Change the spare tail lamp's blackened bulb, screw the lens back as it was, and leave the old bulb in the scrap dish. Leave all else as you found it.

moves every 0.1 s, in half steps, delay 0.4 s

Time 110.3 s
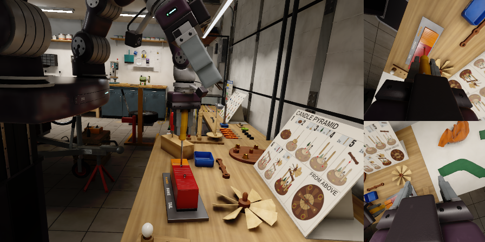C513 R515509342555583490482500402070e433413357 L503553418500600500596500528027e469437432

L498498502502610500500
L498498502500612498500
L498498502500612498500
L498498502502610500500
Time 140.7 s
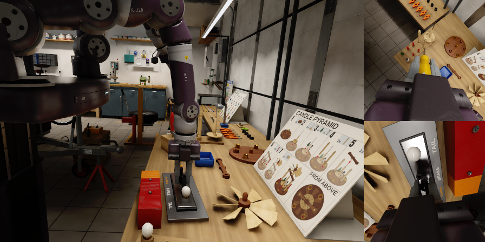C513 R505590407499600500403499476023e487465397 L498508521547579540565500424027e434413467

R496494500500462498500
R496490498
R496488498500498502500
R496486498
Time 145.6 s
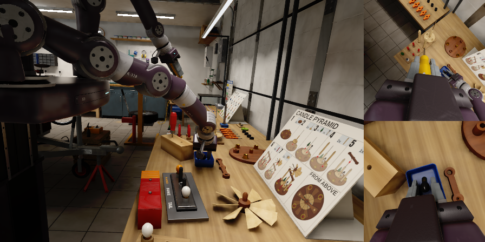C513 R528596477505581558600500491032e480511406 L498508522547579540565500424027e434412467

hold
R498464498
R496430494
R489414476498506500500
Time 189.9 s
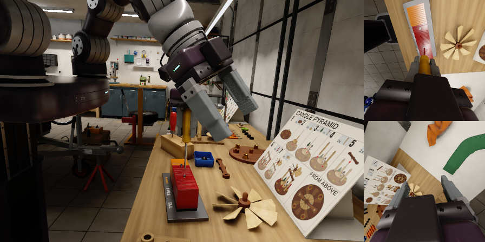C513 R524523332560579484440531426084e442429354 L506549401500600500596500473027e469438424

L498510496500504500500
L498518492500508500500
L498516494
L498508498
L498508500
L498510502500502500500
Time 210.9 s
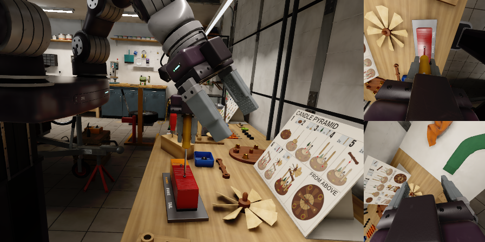C513 R524523332560579484440531426084e442429354 L506553400500600500401500486027e469441423

L498498500498388500500
L498498502498386500500
L498498500498386502500
L498498500498388502500
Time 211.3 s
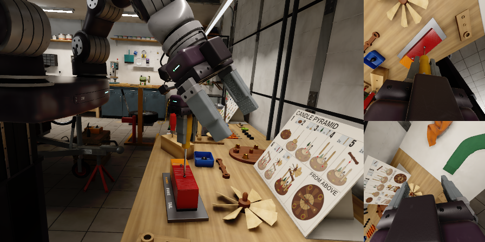C513 R524523332560579484440531426084e442429354 L506553400500600500444500417027e469441422

L498498502500388500500
L498498502500386500500
L498496500498386500500
L498496500498392500500
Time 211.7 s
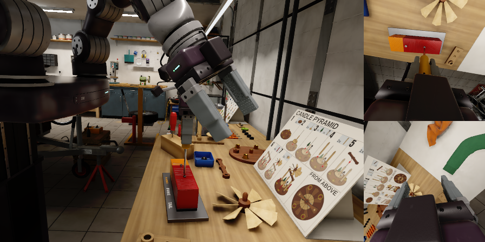C513 R524523332560579484440531426084e442429354 L506553399500600500514500401027e469441422

L498498502500418500500
L498498502500448500500
L498498502500476500500
hold
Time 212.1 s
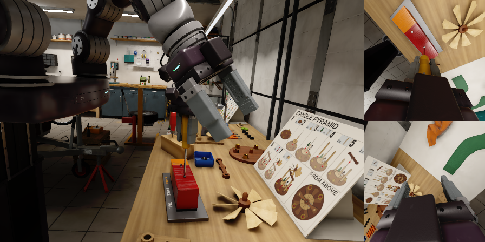C513 R524523332560579484440531426084e442429354 L506553399500600500587500452027e469441422

hold
L498504502498500500500
L498510502498502500500
L498508502500520500500
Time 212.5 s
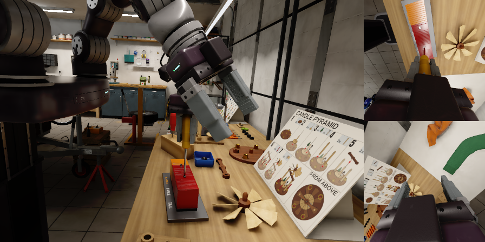C513 R524523332560579484440531426084e442429354 L506553399500600500596500474027e469441422

L498504502500544500500
L496504502500574500500
L496504502500600498500
L496504502502612498500
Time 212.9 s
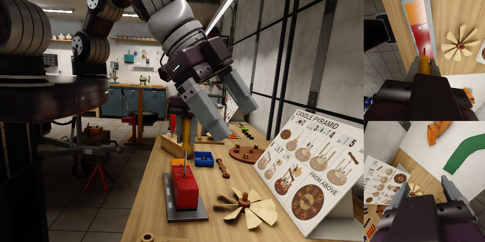C513 R524523332560579484440531426084e442429354 L506554399500600500595500468027e470442422

L496504502502614500500
L498504502502614500500
L496504502500614500500
L496504504500616498500
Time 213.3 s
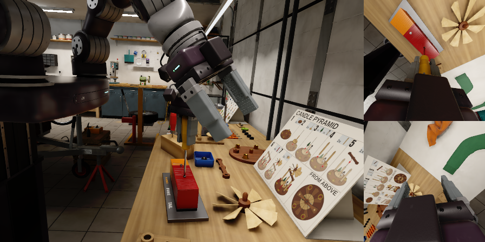C513 R524523332560579484440531426084e442429353 L506554399500600500556500417027e470442422

L496504504500616498500
L498504502502614500500
L498504502502614500500
L498504502502614498500
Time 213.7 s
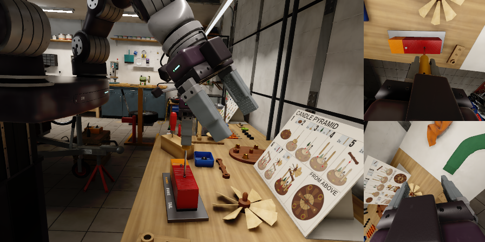C513 R524523332560579484440531426084e442429353 L506554400500600500476500403027e470442422

L496504504502614498500
L498504504502616498500
L498504504502616498500
L498504502502614498500
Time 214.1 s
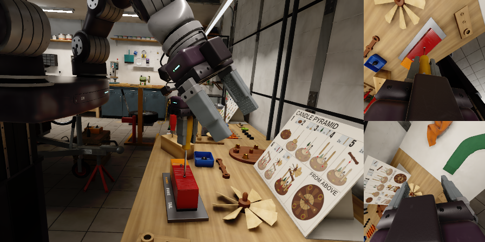C513 R524523332560579484440531426084e442429353 L506554400499600500412499453027e470442422

L498504502502614498500
L498504502502614498500
L498504502500614498500
L498504502500616498500
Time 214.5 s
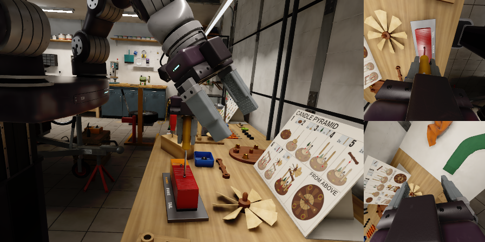C513 R524523332560579484440531426084e442429353 L506554400500600500406500534027e470442422

L498504502500616498500
L498504502500614498500
L498502502500606498500
L498498502500562498500
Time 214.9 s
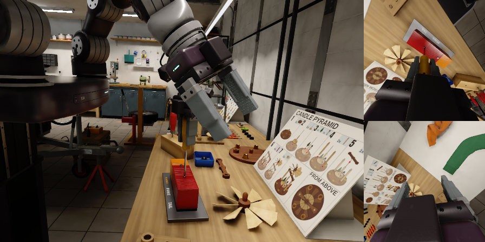C513 R524523332560579484440531426084e442429353 L507554399499600500462500592027e470442422

L498492502500510498500
L498492502500454498500
L498494502500412500500
L496496502500392502500
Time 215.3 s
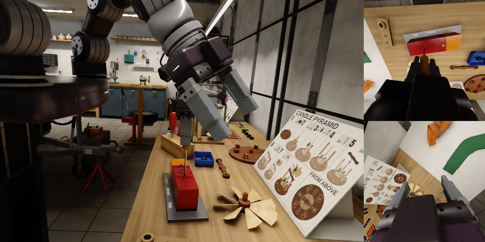C513 R524523332560579484440531426084e442429353 L507554399500600500528500596027e470442422

L498498502500390500500
L496498502500390500500
L496498502498390500500
L498498502498390500500
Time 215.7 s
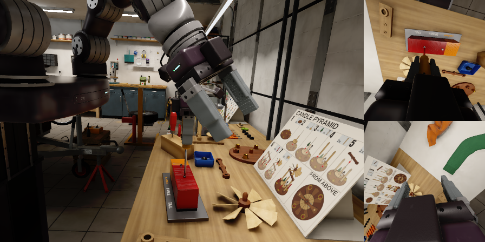C513 R524523332560579484440531426084e442429354 L507553400500600500476500597027e469442422

L498498504498390502500
L496498502498390502500
L496498502500390502500
L496498502500390500500
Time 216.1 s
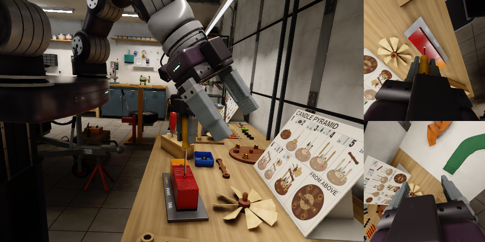C513 R524523332560579484440531426084e442429354 L506553400500600500413500549027e469441422

L498498500500388500500
L498498500498388500500
L498498502498390502500
L496498502498390502500
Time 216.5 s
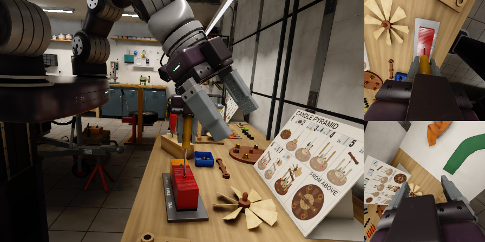C513 R524523332560579484440531426084e442429354 L506553400500600500405500470027e469441422

L498498500498390500500
L498498500500390500500
L498498500500390500500
L498498500498388500500
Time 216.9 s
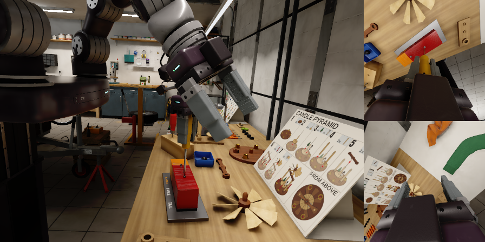C513 R524523332560579484440531426084e442429354 L506553400499600500448500415027e469441422

L498498502498388500500
L498498502498390500500
L498498502498396500500
L498498502498424500500
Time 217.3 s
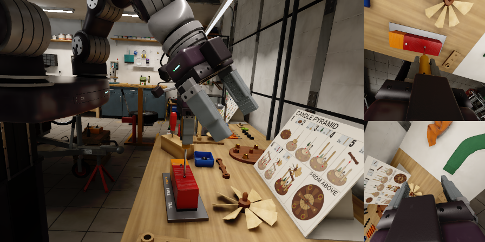C513 R524523332560579484440531426084e442429354 L506553399500600500536500407027e469441422

L498498502500454500500
L498504500500466500500
L498508500500472500500
L498506502500506500500
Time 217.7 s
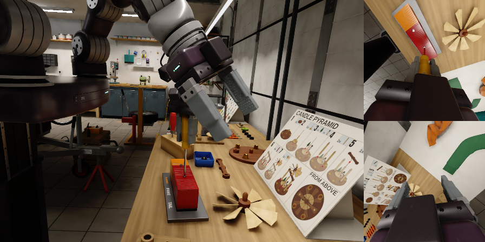C513 R524523332560579484440531426084e442429354 L506553399500600500588500453027e469441422

L498504502500548500500
L498504502500582500500
L496504502500604500500
L496504502500612498500
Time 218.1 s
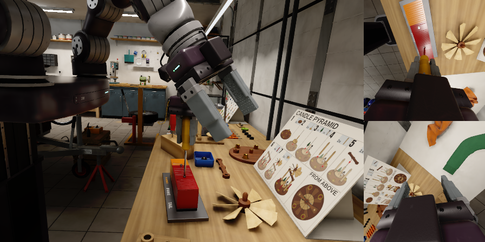C513 R524523332560579484440531426084e442429354 L506554399500600500594500466027e470442422

L496504502500614498500
L498504502502616500500
L498504502502616500500
L498504504500616500500
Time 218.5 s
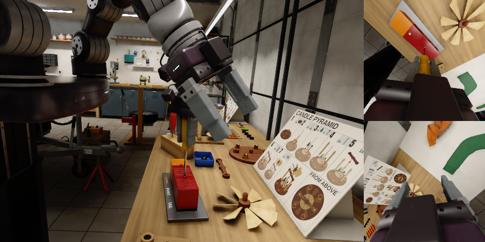C513 R524523332560579484440531426084e442429353 L506554399500600500551500414027e470442422

L496504504500616498500
L496504504502614498500
L498504502502614498500
L498504502502616500500
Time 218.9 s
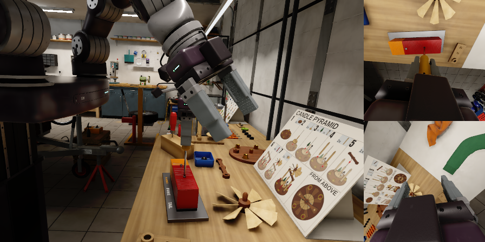C513 R524523332560579484440531426084e442429353 L506554399500600500481500402027e470442422

L498504504502616498500
L498504504502616498500
L498504502502616498500
L498504502502616498500
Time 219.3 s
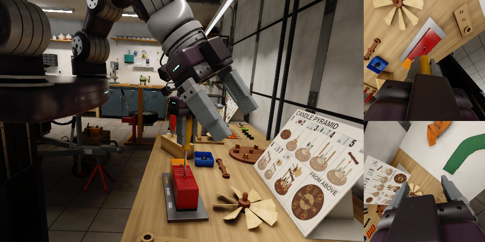C513 R524523332560579484440531426084e442429353 L506554400500600500410500457027e470442422

L498504502502610498500
L498504502500572498500
hold
hold
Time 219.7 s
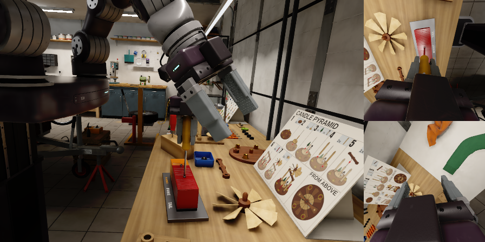C513 R524523332560579484440531426084e442429353 L506554400500600500407500538027e470442422

hold
L498498502500496500500
L498488504500486500500
L498466506500472500500
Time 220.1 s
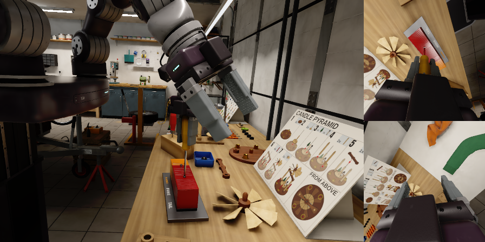C513 R524523332560579484440531426084e442429353 L506554400500600500422500563027e470442422

L496452508500456500500
L494462512500430502500
L494482516500404502500
L496494518500390500500
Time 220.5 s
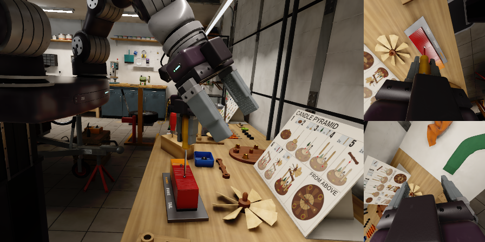C513 R525524332559579484440531426084e442429353 L507551400500600500416500554027e468440423

L496496520500388500500
L496496520498388502500
L494494518498388502500
L494494518500390500500
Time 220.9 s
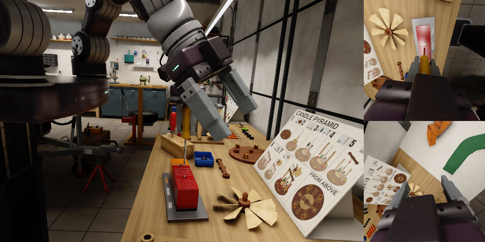C513 R524523332560579484440531426084e442429354 L506547402500600500400500503027e467437425

L494494518500390500500
L494496518498388502500
L496496518498388502500
L496494520500388500500
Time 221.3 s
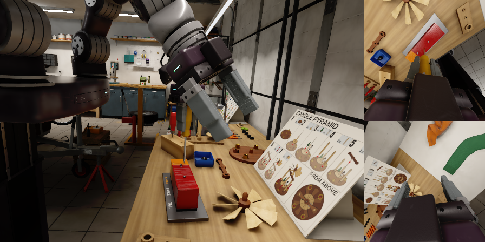C513 R524523332560579484440531426084e442429354 L506546406500600500438500422027e466435428

L496494520500388500500
L494494518500388500500
L494494518498388500500
L494494518498388500500
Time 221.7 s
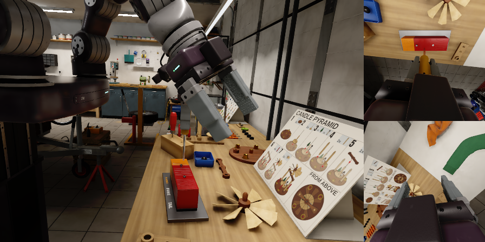C513 R524523332560579484440531426084e442429353 L505545410499600500505500400027e466434430

L496496518500390500500
L496502520500394500500
L494510520498404500500
L494518516498438500500
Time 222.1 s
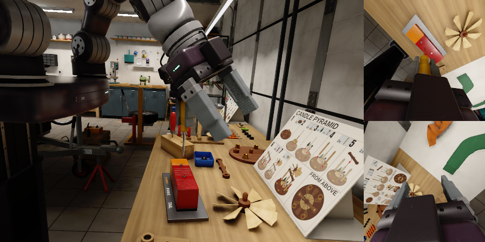C513 R524523332560579484440531426084e442429353 L504544414500600500583500445027e465432432

L494522512500476500500
L496516508
hold
hold
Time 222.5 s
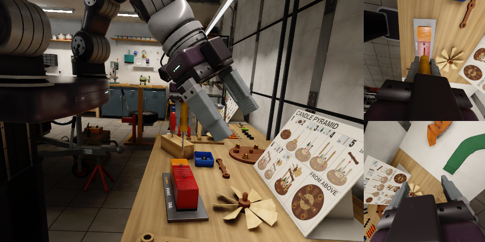C513 R524523332560579484440531426084e442429353 L504547417500600499600500507027e466433434

L496498500500500500500
hold
L498500502
hold
hold
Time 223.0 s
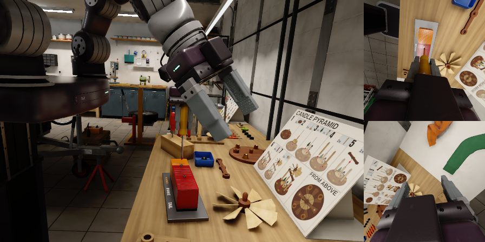C513 R524523332560579484440531426084e442429354 L504549418500600500600500509027e467434434

hold
L498508498500498500500
L498518494500496500500
L498522496
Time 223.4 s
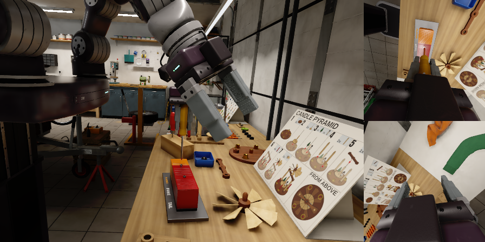C513 R524523332560579484440531426084e442429353 L504549418500600500600500509027e467434434

L498518500500506498500
L498510502500544498500
L498504502500586498500
L498504502502608500500
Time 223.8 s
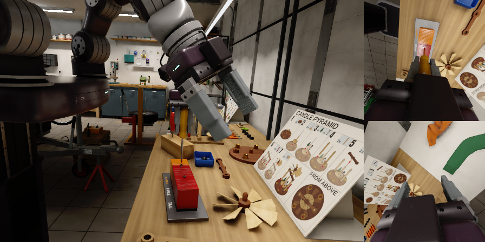C513 R524523332560579484440531426084e442429353 L504552418500600500599500511027e469437433

L498504502502612500500
L498504502502614500500
L496504504500614500500
L496504504500614498500
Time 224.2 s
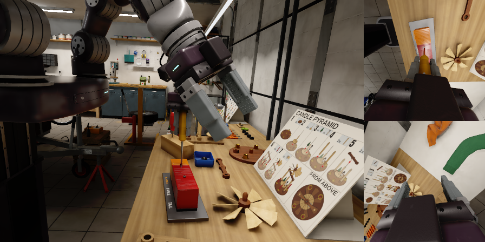C513 R524523332560579484440531426084e442429353 L504553417500600500592500460027e469437432

L496504504502614498500
L498504502502614498500
L498504502504614500500
L498504504502614500500
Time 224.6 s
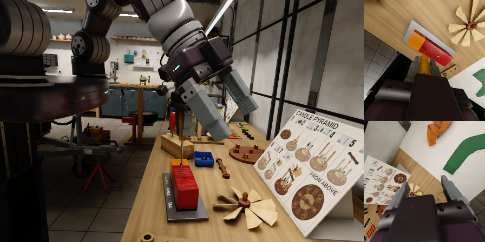C513 R524523332560579484440531426084e442429353 L504553418500600499532499405027e469437433

L498504504502614498500
L498504504502614498500
L498504504502616498500
L500504504502616498500
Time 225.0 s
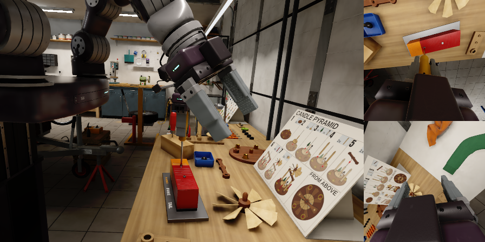C513 R524523332560579484440531426084e442429353 L504553418499600500451499413027e469437433

L500504502504614498500
L500504502504614498500
L498504504502614498500
L498504504500614498500
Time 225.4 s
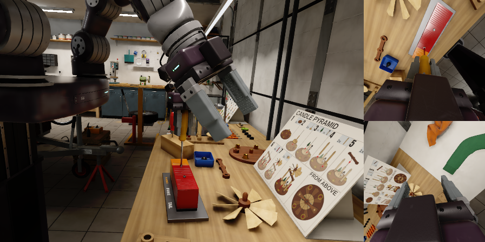C513 R524523332560579484440531426084e442429353 L504553418500600499405499468027e469437433

L498504502502614498500
L500504502502614498500
L500504502502614498500
L498504502502614498500
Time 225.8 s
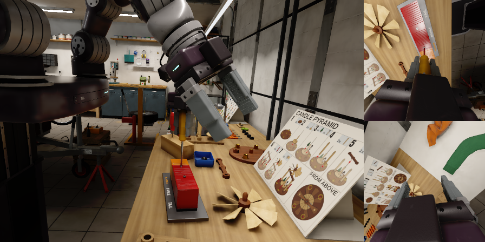C513 R524523332560579484440531426084e442429353 L504553418499600499418500557027e469437433

L498504502500608498500
L498504502500568498500
L498504502500526498500
hold
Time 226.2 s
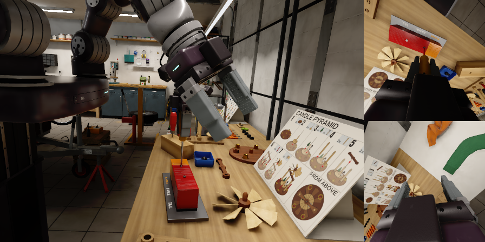C513 R524523332560579484440531426084e442429353 L504553418499600500487500599027e469438432

hold
L500498502500494500500
L498492502500482500500
L498492502500448500500
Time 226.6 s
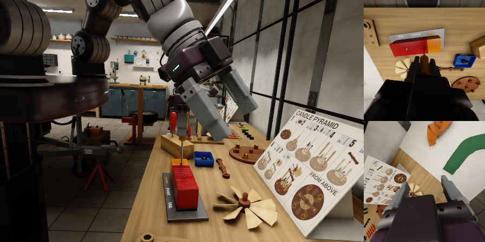C513 R524523332560579484440531426084e442429353 L504553418500600500518500598027e469438432

L498494502500412498500
L496496502500394500500
L496498502498390500500
L498498502498390500500
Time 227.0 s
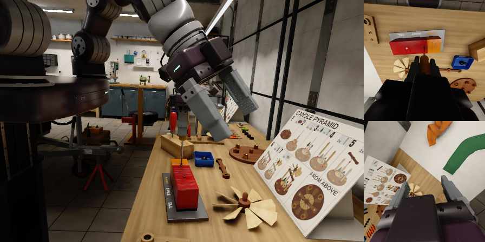C513 R525523332559579484440531426084e442429353 L504553418500600500499500600027e469437433

L498498502498390502500
L498498502500390502500
L498498500500388500500
L496498500500388500500
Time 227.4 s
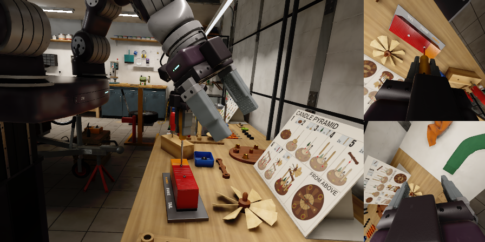C513 R524523332560579484440531426084e442429353 L504553418500600500428500569027e468437433

L496498502498390500500
L496498502498390500500
L498498500498390502500
L498498500498390502500
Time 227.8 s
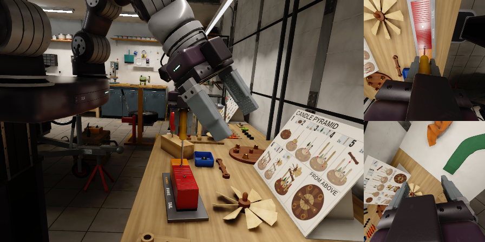C513 R524523332560579484440531426084e442429354 L504552418500600501400500495027e468437433

L498498500498390500500
L496498500500390500500
L496498500500390500500
L498498500498388500500
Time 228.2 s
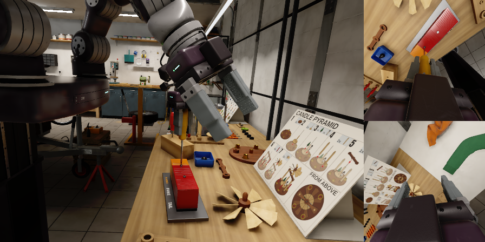C513 R524523332560579484440531426084e442429353 L504552418499600500428500431027e468437433

L498498502498388500500
L498500502498390500500
L498500500498390500500
L500498500498390500500
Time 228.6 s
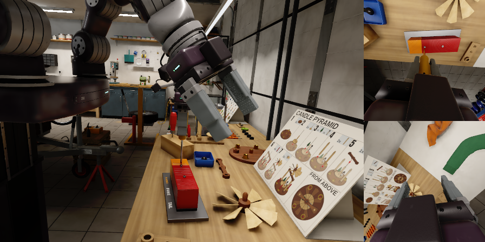C513 R524523332560579484440531426084e442429354 L503552418500600500511500401027e468437432

L500496500498394500500
L498498502500424500500
L498500502500454500500
L498504500500466500500
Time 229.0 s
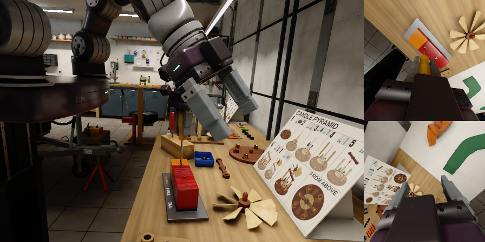C513 R524523332560579484440531426084e442429353 L504553418500600500580500440027e468437433

L498508500500472500500
L498506502500500500500
L498504502500536500500
L496504502500574498500
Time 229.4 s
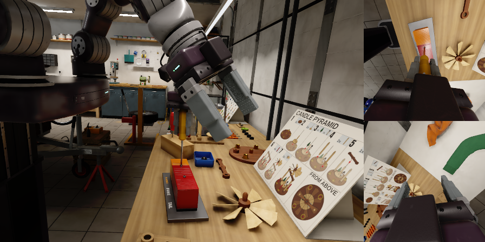C513 R524523332560579484440531426084e442429354 L504553418500600500598500480027e469437432

L496504502500602498500
L498504502500614500500
L498504502502614500500
L496504502502614500500
